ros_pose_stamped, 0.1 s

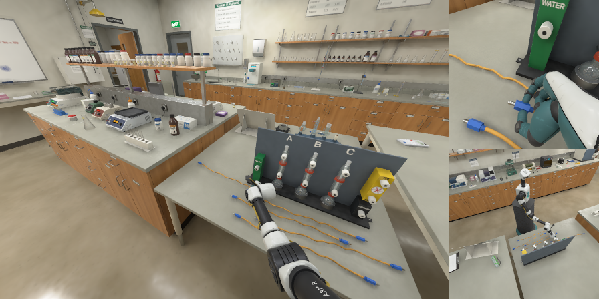R 656 -353 39, 34 35 -87, 72 -69 0, 3, tips 17 33 107, 20 57 107, 6 45 62, -10 43 56, -22 42 51. Base. Head -16 30. Camera 86 -33 735, 82 -24 -52, -28 -96 0
pose: {position: {x: 0.6557, y: -0.3526, z: 0.0395}, orientation: {x: -0.890, y: -0.381, z: -0.232, w: 0.099}}
gripper: {position: 0.0034}
thumb: {thumb_x: 0.0171, thumb_y: 0.0327, thumb_z: 0.1073}
index: {index_x: 0.0196, index_y: 0.0573, index_z: 0.1073}
middle: {middle_x: 0.0063, middle_y: 0.0448, middle_z: 0.0624}
ring: {ring_x: -0.0101, ring_y: 0.0425, ring_z: 0.0559}
little: {little_x: -0.0219, little_y: 0.0416, little_z: 0.0511}
base: {forward: 0.0000, left: 0.0000, turn_left: 0.000}
head: {pan: -0.281, tilt: 0.529}

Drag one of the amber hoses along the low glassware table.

pose: {position: {x: 0.6574, y: -0.3515, z: 0.0383}, orientation: {x: -0.890, y: -0.381, z: -0.231, w: 0.099}}
gripper: {position: 0.0000}
thumb: {thumb_x: 0.0189, thumb_y: 0.0430, thumb_z: 0.1016}
index: {index_x: 0.0207, index_y: 0.0476, index_z: 0.1028}
middle: {middle_x: 0.0063, middle_y: 0.0448, middle_z: 0.0628}
ring: {ring_x: -0.0106, ring_y: 0.0421, ring_z: 0.0563}
little: {little_x: -0.0212, little_y: 0.0408, little_z: 0.0514}
base: {forward: 0.0228, left: 0.0220, turn_left: 0.000}
